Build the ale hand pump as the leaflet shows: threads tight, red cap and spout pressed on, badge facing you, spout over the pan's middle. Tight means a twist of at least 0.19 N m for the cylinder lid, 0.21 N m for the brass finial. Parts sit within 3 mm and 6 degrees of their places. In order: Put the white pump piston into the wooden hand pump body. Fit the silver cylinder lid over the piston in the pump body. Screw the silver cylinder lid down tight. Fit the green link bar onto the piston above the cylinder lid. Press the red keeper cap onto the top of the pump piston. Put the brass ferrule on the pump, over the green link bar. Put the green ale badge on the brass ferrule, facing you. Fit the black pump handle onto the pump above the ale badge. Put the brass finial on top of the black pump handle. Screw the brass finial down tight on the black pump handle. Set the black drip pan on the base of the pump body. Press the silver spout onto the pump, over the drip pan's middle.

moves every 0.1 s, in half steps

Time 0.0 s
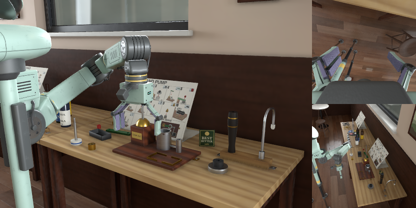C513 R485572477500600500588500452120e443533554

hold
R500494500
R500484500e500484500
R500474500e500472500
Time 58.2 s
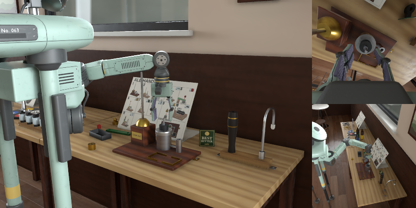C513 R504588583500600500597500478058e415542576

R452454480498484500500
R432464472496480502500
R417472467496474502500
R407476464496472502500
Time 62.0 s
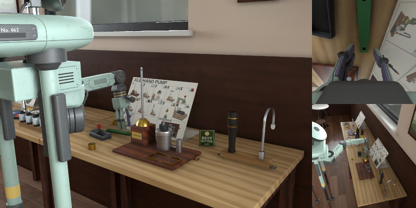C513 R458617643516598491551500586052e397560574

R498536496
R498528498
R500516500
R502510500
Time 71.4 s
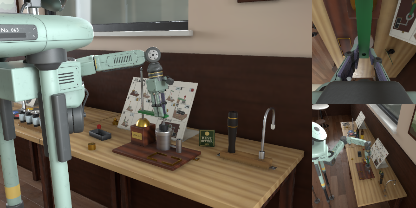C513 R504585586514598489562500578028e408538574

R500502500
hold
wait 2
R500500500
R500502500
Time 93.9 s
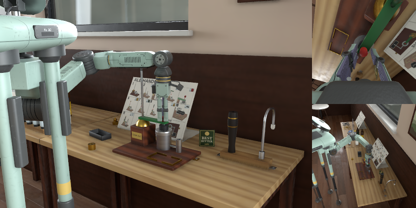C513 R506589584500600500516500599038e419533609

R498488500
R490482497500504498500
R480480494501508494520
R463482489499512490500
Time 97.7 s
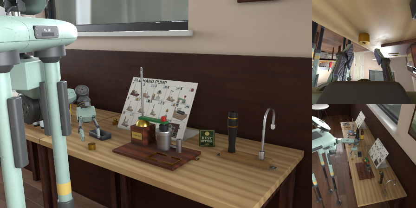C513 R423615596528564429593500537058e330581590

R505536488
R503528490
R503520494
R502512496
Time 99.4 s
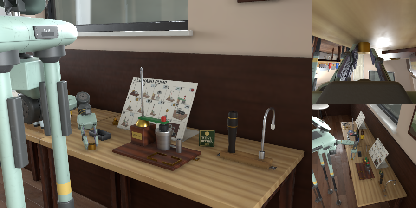C513 R424622594528564429593500537033e330585589

hold
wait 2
R500494500
R500488500
R504474500
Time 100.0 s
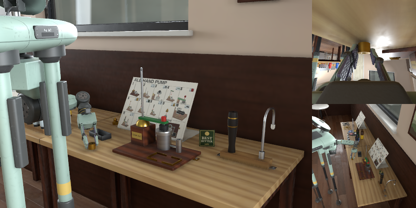C513 R424621594528564429593500537033e330584589

R510460501
R518440502
R526428504
R538414505
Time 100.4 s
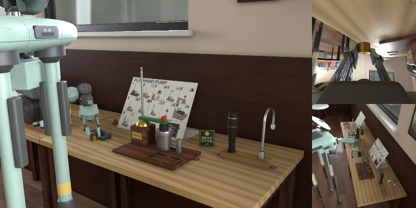C513 R427609594528565429593500537033e332579593

R546408504e531448537
R550402504e539442540
R550404506e539444536
R550402506
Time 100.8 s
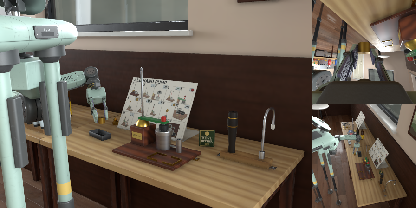C513 R437589595528565429593500537033e340567601

R552402506
R552400505
R552404505e552442525
R552402506e554436521
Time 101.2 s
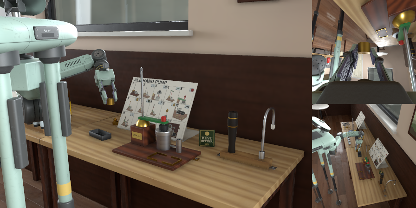C513 R448568597528564429593500537033e351555608

R552400506e557436517
R550400506
R552402506
R556406505
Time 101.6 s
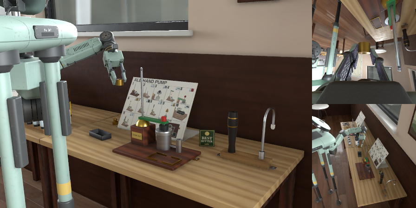C513 R459547598528564429593500537033e365542611

R560412505e574446504
R564428508e574450500
R568442508
R564466506
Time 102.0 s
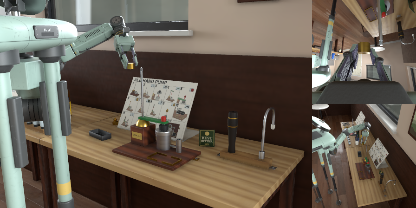C513 R473530600528564429593500536033e381531612

R558480505
R542492506
R528498504
R512500501
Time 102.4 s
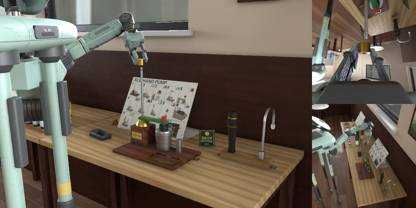C513 R482528601528564429593500537033e391529612

R504500500
hold
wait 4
R500500502
R500502504
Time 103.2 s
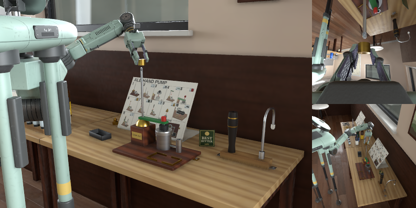C513 R483528601528564429593500537033e392530612

R497504506
R497506506
R497508508
R499508508
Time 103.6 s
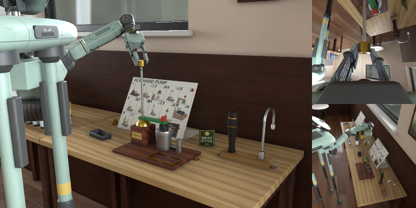C513 R482529602528564429593500537033e392530612

R499506508
R500508504
R498510502
R498510500
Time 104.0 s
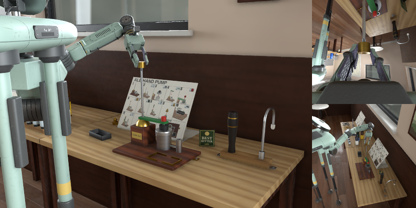C513 R482531603528564429593500537033e391532613

R500508500
R500508500
hold
R500502500
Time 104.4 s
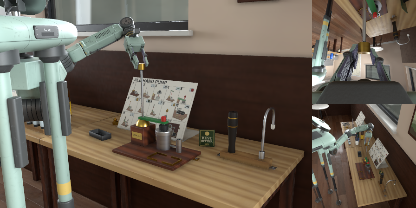C513 R482533603528564429593500537033e391533613

hold
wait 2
R500508500
R500520500e490504501
R500538500
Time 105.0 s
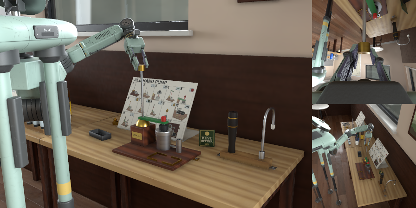C513 R482535603528564429593500537033e390533613

R500552500
R500566500
R500576500
R500578500
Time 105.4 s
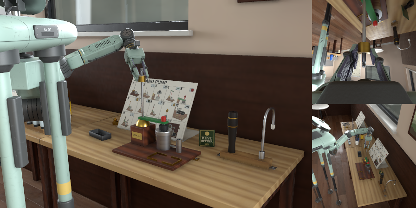C513 R482549603528564429593500537033e386540615

R500578500e481538506
R500578500e482534504
R500578500e486538505
R500580500e488544505
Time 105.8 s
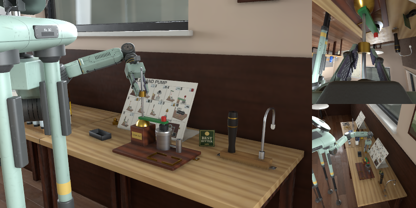C513 R482566603528564429593500537033e383549617

R500578500e488540503
R500574500e486536501
R500570500e490536501
R500554500e496528502
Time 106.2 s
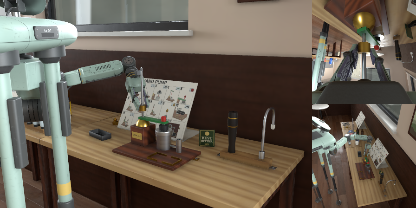C513 R482582603528564429593500537033e381557617

R500538500e494516499
R500522500
R500510502
hold
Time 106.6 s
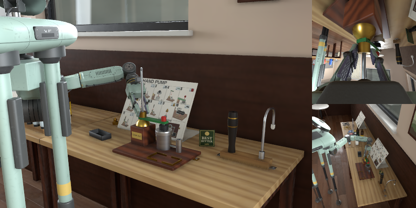C513 R482587603528564429593500537033e380560617

hold
R500500500
hold
R500500500500500500517
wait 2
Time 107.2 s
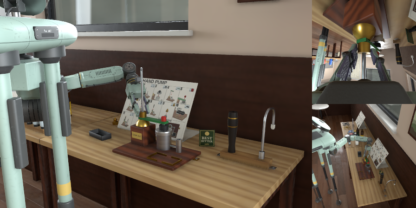C513 R482587603528564429593500537040e380560617

hold
hold
hold
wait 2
R498496504
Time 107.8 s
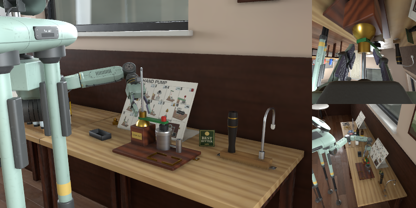C513 R482587603528564429593500537050e380560617

R495490510
R492482519
R489474529
R485466539
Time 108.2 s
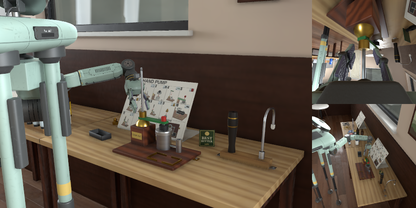C513 R480583608528564429593500537050e381558617

R482460545
R480454550
R481452553
R486452547502502500500
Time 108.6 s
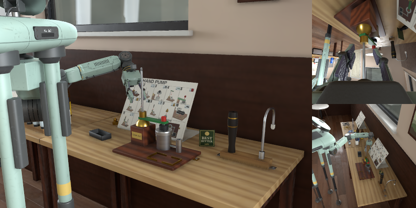C513 R476573619528564429593500537050e383554617

R493450540506502501500
R506444529510504503500
R521442514515506507540
R545446496523508510540e562432485
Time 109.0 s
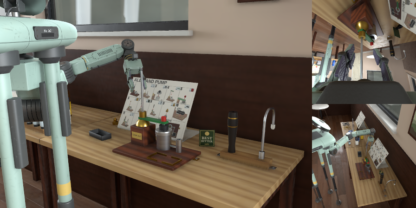C513 R478561624524571434594500534054e391545616

R562458481529510511540
R577474469535512511537
R586492463537512509500
R592510460537512509500
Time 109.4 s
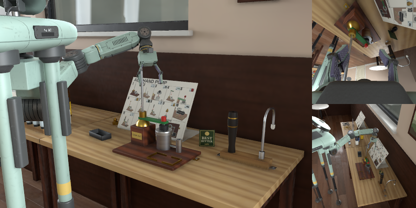C513 R495557618512587452597500525087e407533612

R596524458538514507500
R600532457540514507500
R600534457540512505500
R598534458538512503500
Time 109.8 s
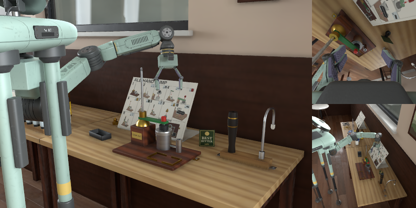C513 R516563609503597477599500515094e427528604

R600536459538512503500
R598536458538512503500
R594540458540512501500
R590550462540514501500
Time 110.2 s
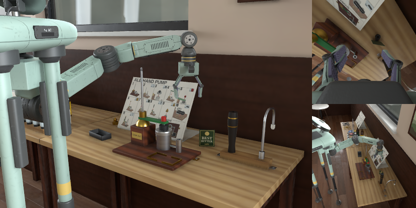C513 R536571600499600505600500506095e446527591

R581560467540514499500
R575572470538512499500e557516447
R562576475536512497500e546518458
R550572480532510497500
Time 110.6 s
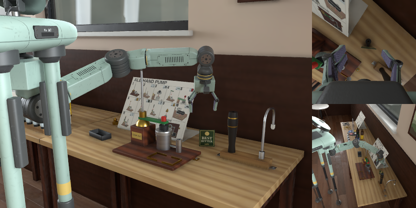C513 R551585594501595531600500496094e459531580

R537562485524508498500
R525546490516506499500
R514528495510504499500
R506514499506502499500
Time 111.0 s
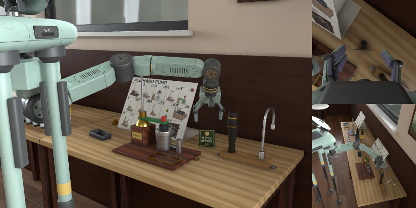C513 R556594593503591542600500493095e464535576

hold
hold
hold
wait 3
R500506500
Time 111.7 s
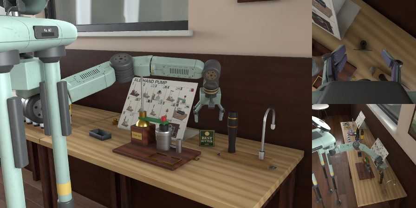C513 R556594592503591542600500493095e464535575

R498516502500502500500
R497530506500504500500
R497542508500504500500
R497550508500504500500
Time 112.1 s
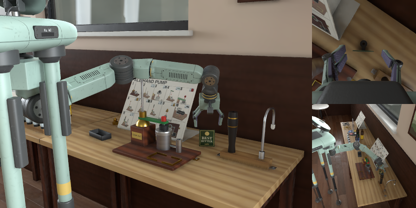C513 R556601593504591542600500490094e464538577

R497554508500504500500
R497556508500504500500
R497548508
R499540508500502500500
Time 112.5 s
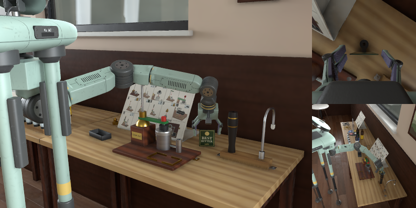C513 R555612595505590542599500488095e463542580

R501528506
R500520504
R500512502
R500506502
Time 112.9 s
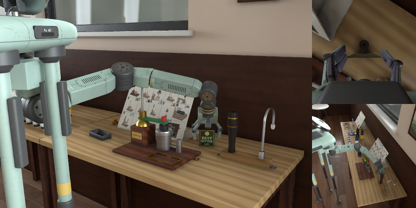C513 R555616596505591542599500487095e464545581

hold
hold
R500500500500500500471
hold
hold
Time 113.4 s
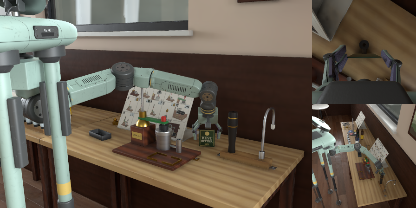C513 R555616596505591542599500487090e464545581

hold
hold
hold
hold
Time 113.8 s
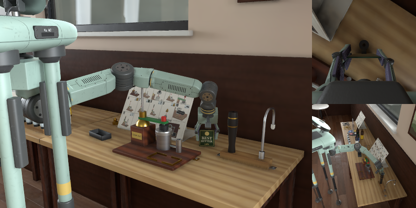C513 R555616596505591542599500487069e464545581

hold
R500500500500500500494
hold
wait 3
R500494500
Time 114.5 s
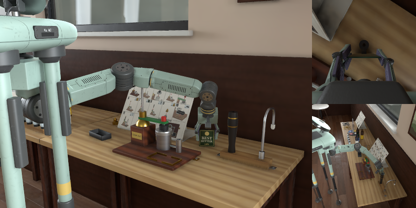C513 R555616596505591542599500487069e464545581

R500488500
R500478500
R500468500
R500454500
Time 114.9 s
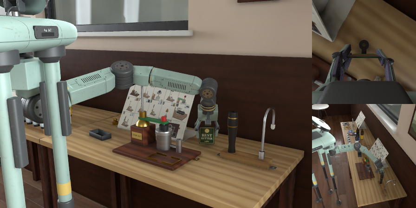C513 R555612596505591542599500487069e463543580

R496444500
R490432501500504500500
R484426501500506500500
R478416502500508500500
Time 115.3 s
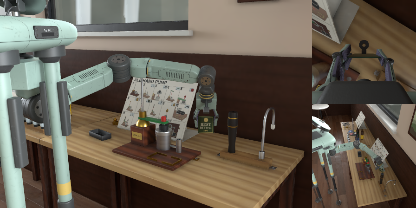C513 R553598596507591542599500485069e460535582

R472408504500510500500e462456521
R464402503498514500500e455470534
R455402504498514502500e453480538
R447404505500514502500e451482538
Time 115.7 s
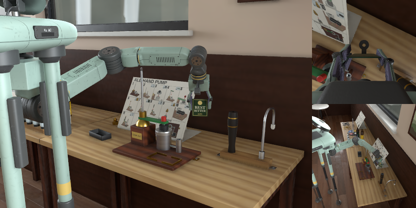C513 R546578597511591541597499476069e450528588

R443408505502514500500e445474533
R435412504500514500500e439476535
R429416506500514502500e439480533
R427420506500514502500e437476527
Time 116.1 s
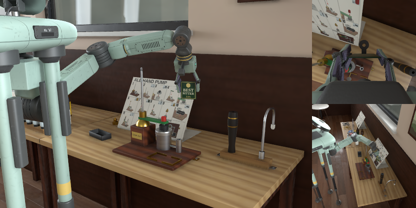C513 R532559597515590540594499465069e437523595

R425420508500514502500
R425420506500514502500
R425420506498514502500
R425418506498514502500
